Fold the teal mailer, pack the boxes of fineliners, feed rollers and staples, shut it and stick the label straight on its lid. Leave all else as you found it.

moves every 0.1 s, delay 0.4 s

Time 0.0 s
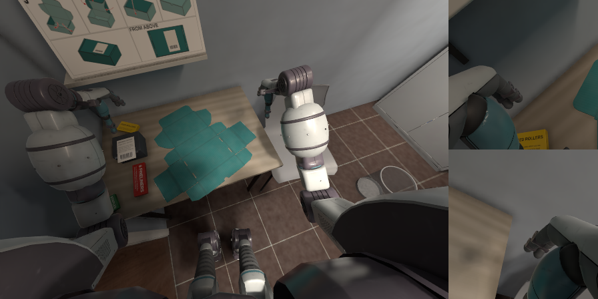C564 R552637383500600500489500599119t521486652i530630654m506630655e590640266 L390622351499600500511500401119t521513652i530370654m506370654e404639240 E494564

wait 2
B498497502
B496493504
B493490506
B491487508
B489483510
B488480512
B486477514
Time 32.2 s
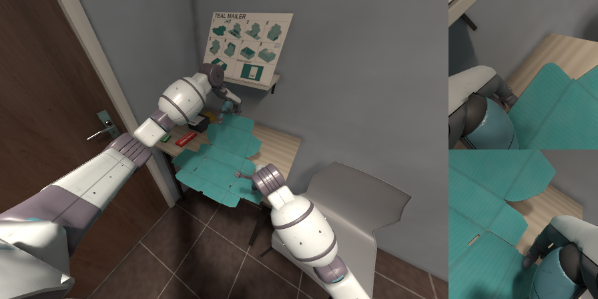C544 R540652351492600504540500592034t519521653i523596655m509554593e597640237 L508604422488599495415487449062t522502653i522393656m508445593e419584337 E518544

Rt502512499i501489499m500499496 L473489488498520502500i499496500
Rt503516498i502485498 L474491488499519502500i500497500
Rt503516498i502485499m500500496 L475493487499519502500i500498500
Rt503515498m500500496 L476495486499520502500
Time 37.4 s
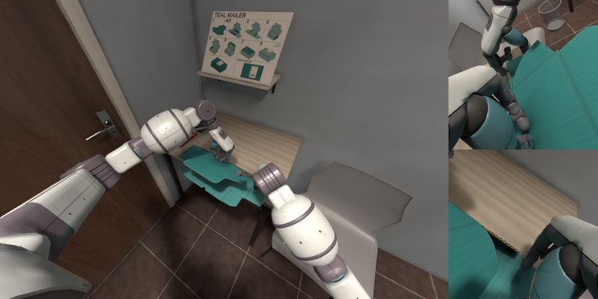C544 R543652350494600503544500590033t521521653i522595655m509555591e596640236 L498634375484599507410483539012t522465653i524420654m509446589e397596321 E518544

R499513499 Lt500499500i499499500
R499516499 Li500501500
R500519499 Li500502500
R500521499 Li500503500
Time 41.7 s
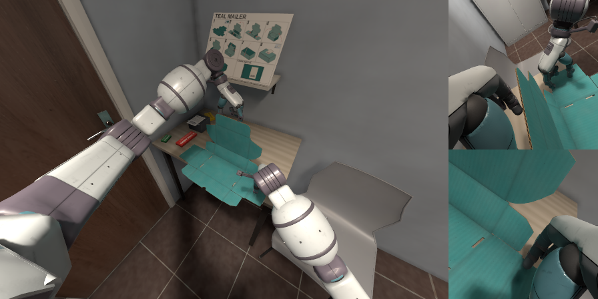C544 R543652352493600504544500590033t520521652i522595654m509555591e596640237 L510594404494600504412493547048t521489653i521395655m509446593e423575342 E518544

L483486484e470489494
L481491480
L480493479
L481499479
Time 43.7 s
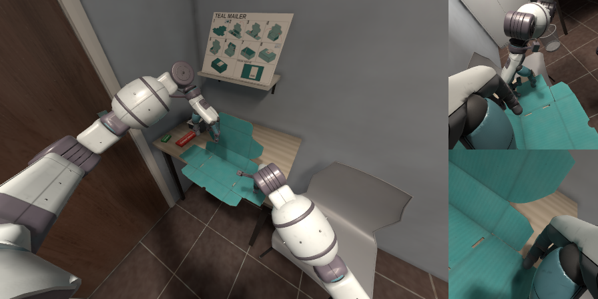C544 R543652351493600504544500590033t521521652i522595654m509555591e596640237 L484601377494600503412493547048t521489653i521395655m509446593e387580324 E518544

L506552511501500498500
L507554513501500497500
L508549515501500497500
L509545516501500497500
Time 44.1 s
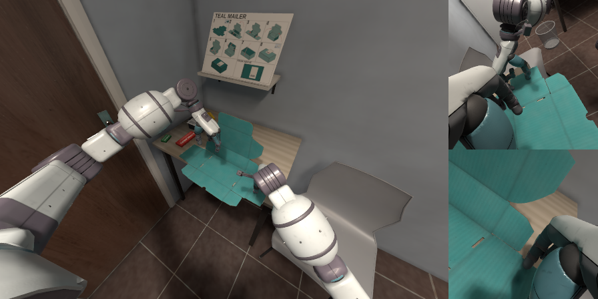C544 R543652351493600504544500590033t521521652i522595654m509555591e596640237 L485616377494600503412493547048t521489653i521395655m509446593e387586322 E518544

L509542515502500497500
L507528510
L503513506
hold
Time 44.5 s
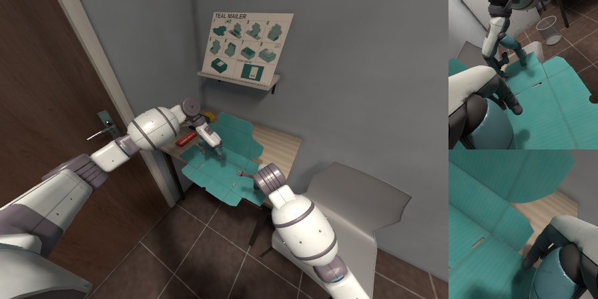C544 R543652351493600504544500590033t520521652i522595654m509555591e596640237 L487635381498600504412496547048t521489653i521395655m509446593e390594319 E518544

hold
hold
L500503502
hold
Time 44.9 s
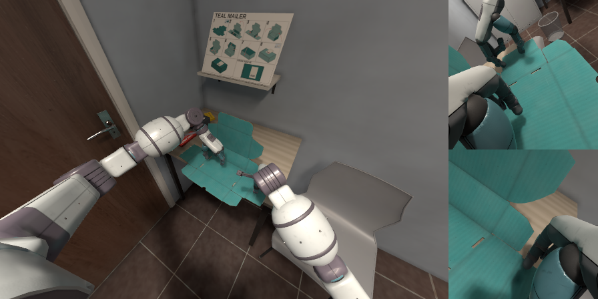C544 R543652351493600504544500590033t520521652i522595654m509555591e596640237 L490646385500600506412498547048t521489653i521395655m509446593e394598318 E518544

L500503502
L500503502
hold
hold
hold
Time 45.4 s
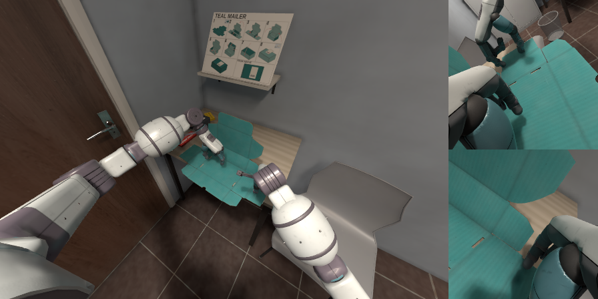C544 R543652351493600504544500590033t520521652i522595654m509555591e596640237 L490646385500600506412498547048t521489653i521395655m509446593e393598318 E518544

L503509505
L504516507
L504519506
L502515504
L501510502
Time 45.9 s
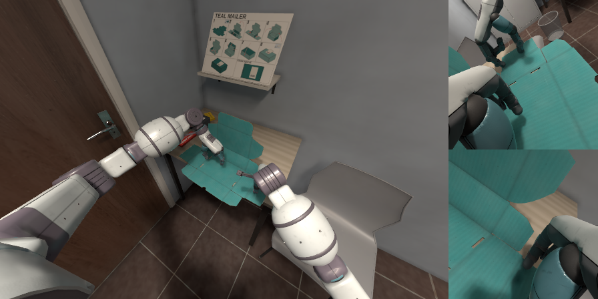C544 R543652351493600504544500590033t520521652i522595654m509555591e596640237 L489646385500600506412498547048t521489653i521395655m509446593e393598318 E518544

hold
hold
hold
L500506503
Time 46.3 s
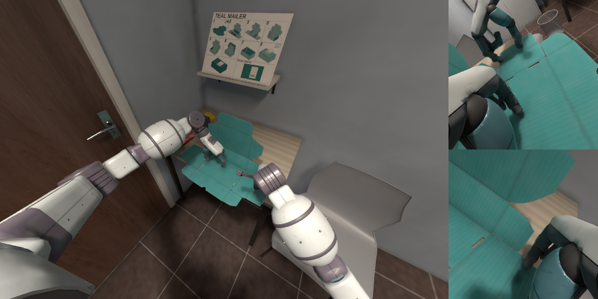C544 R543652351493600504544500590033t521521652i522595654m509555591e596640237 L490652386500600506412498547048t521489653i521395655m509446593e395600318 E518544

L500509503
L500512503
L500514502
L500517502
L501520503
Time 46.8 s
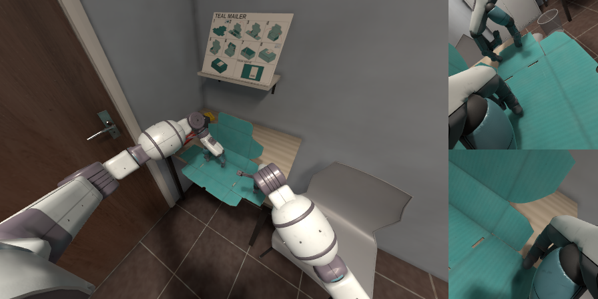C544 R543652351493600504544500590033t521521652i522595654m509555591e596640237 L490652386501600506412498547048t521489653i521395654m509446593e395600318 E518544

L501522503i500499501
L500524503
hold
hold
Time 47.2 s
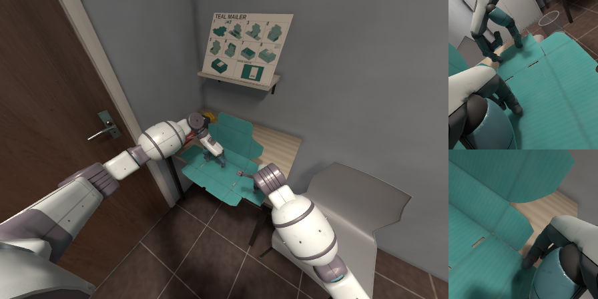C544 R543652352493600504544499590033t521522652i522595654m509555591e596641237 L491653386502600505412500547048t521489653i521395654m509446593e396601318 E518544

R497512499499500499500
R491501496501500498500 L500526503t501499501i500498501
R475494489506499495500
R459489482511497493500t501497501i500498500m500500499e488507492
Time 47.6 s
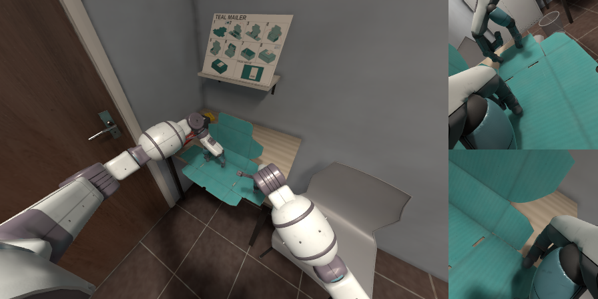C544 R543652352493600504544499590032t521523652i522597654m509555591e596641238 L491653387503600505412500547049t521490653i521396655m509446593e396601318 E518544

R449488477513497492500t500498500i499501500m500500502e484508491 L500525502501499502500i499497500
R448490477514497491500e481509492 L500524502
R448492478514497491500i500501500e478509494 Lt499500501
R449492478513497492500e478509495 Lt499500500
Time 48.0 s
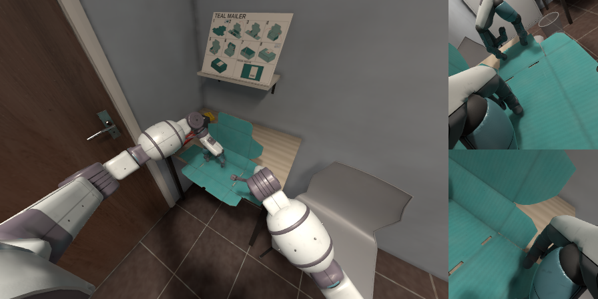C544 R537650347497600509543493590033t521522653i522595655m509555591e594642235 L490652386503600505412500548048t522490653i522396655m509446593e395601317 E518544

R449491477513497492500e476508497 L500525501t498500500i498497500
R450495479513497492500e475508497
R453509489514498492500e478507498
R458525502514499493500e481505499
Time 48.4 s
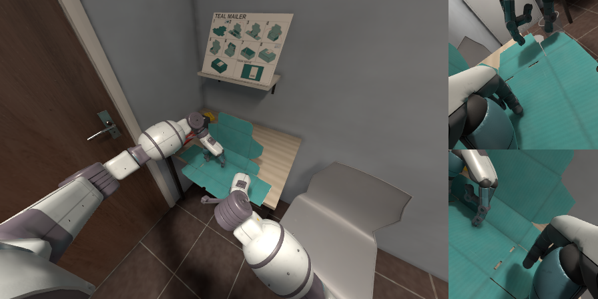C544 R517645338509595530537469588035t521520653i521596655m509554593e587646232 L490652386502600505412500548048t522489654i522395655m509446593e396601318 E518544

R465539513514499494500e484504500
R473543520512499496500e487502502
R489531522507499498500e495500505 Li499496500
R505513523e504497508
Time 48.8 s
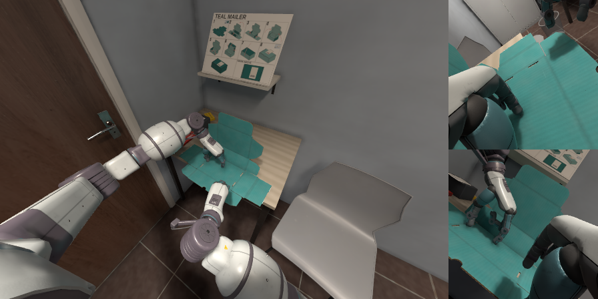C544 R497644331518586548529449581035t521520653i522596655m509554593e577649232 L490653386503600505412500548048t521489653i521395655m509446593e396601318 E518544

R515503523500500500500e510495509
R516499523e511495509
R513491519498500501500e508495509 Li498496500
R509482515497499503500e505496509 Lt498500500
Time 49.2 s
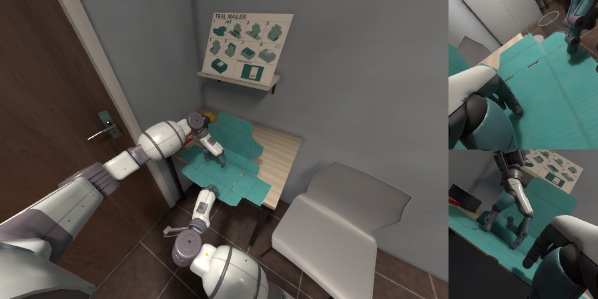C544 R489656339522577560526436572035t521520653i522596655m509555593e572649233 L491652386503600505412500548048t522489653i521395655m509446593e396601318 E518544

R507472513494500505500e501496511
R508468514492500506500e498496514
R512467519491500507500t500504500e499494517
R515472522491499507500t500505500e501493518
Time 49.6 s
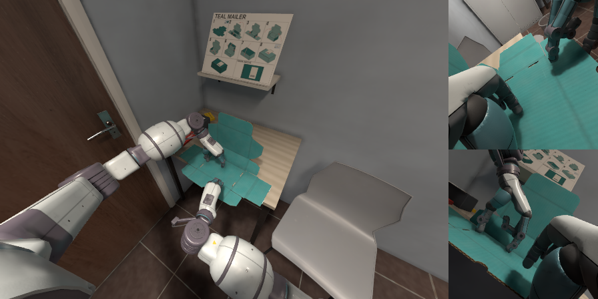C544 R494653345521577559526437573035t521520653i522596655m509555593e575648236 L490653386502600505412500548048t522489653i522395655m509446593e395601318 E518544

R511483517t500506500 Li499495500
R505495509t500508500
Rt500509500
Rt499509500
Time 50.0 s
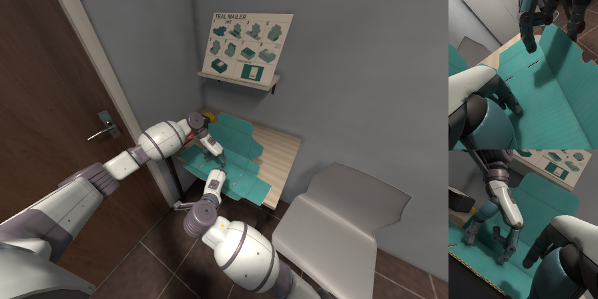C544 R498641350514585551531447579040t522515653i522596655m509555593e575646242 L490653386502600505412500548048t521489653i521395655m509446593e396601318 E518544

Lt499501500
Rt500508499
Rt500507499
R502501505499500501500t500504499i500498500
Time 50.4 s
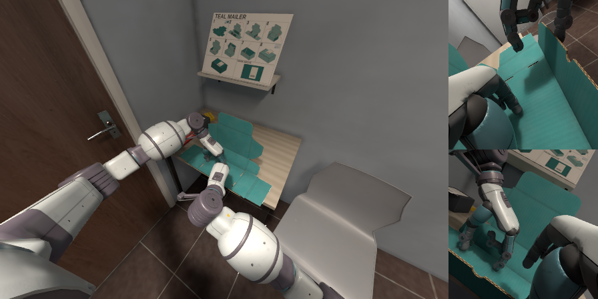C544 R499637352512586549531450581037t522517654i522596655m509555593e576645245 L490653386502600505412500547048t521489653i521395655m509446593e396601318 E518544

R506499510497500502500t500501500i500495500
R510498516496500503500t500500499i500491500
R513498519496500503500t500501500i501490500 Lt498501500
R513501519496500503500t499502500i501489500
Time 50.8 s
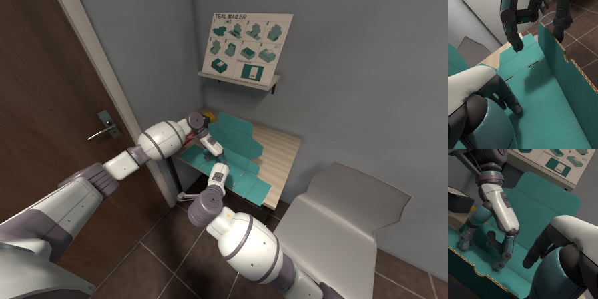C544 R499637352512586549531450581035t521520654i522596655m509555593e576645245 L490653386503600505412500548048t521489653i521395655m509446593e396601318 E518544

R513505518497500503500t499502500e508496506 Li499495500
R512507518498500502500t500511499i501494498m500500498
R512510516498500502500t500524497i502486495m500499496
R511511515t501535493i504476491 Lt499501500
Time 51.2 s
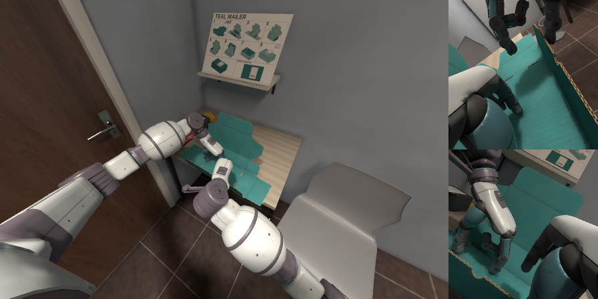C544 R503636356508589545533455583035t522515653i522587655m509555593e576644246 L490653386503600505412500548048t521489653i521395655m509446593e396601318 E518544

R509512513499500501500t501526495i502485495m500500496 Li499494500
R506511511499499500500t501515497i501493499m500500496
R505511508t500504500i500502503m500500496
R504511506499500500500t500504500i500499502m500500496 Lt500501500
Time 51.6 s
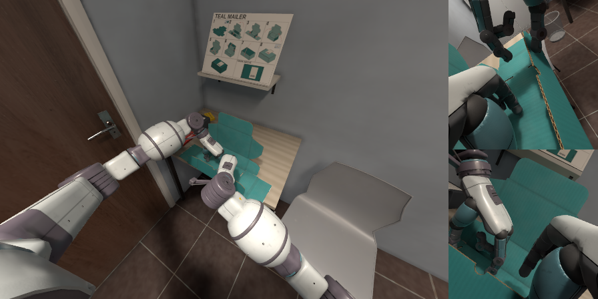C544 R507638362505590542535458584010t523530652i525568650m509554590e579642248 L490653386503600505412500547049t521489653i521395654m509446593e395601317 E518544

R503513505t499506499i500497500
R501515504t499508498i500495498m500501498
R501515503499500500500t497492504i497515504m500500505
R501515503t497489505e504500497
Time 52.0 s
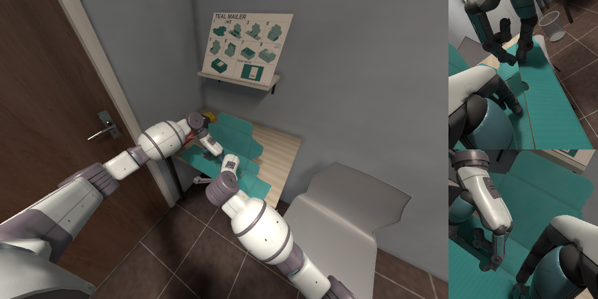C544 R509640364505591542534459584000t524544650i526563650m509554586e580642248 L490653386503600505412500547049t521489653i521395654m509446593e395601318 E518544

R502514504t497486506 Lt501502501
Rt497484505m500500503
Rt497482505m500500503
Rt497479505
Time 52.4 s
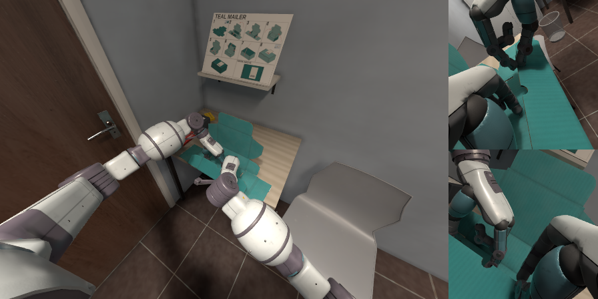C544 R509642364505591542535459584000t523548649i525569653m509554586e580643247 L490653386503600505412500547049t521489653i521395654m509446593e396601318 E518544

Rt496478504m500500502 Lt502502501
Rt496477504
R502513505t496482502
R502513505 Li499493500
